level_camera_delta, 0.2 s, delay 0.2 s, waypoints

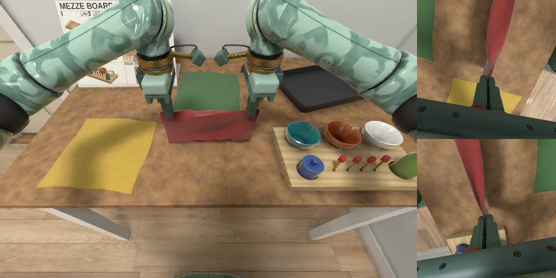R 110 304 334, 1 100 -1, -2 1 100, 3. L -103 304 329, 1 100 -1, 1 -1 -100, 2. Base. Head 0 52. Camera 440, 0 78 62, 100 0 0

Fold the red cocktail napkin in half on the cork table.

R500498500501501500502 L500499501500500500502 B500500501
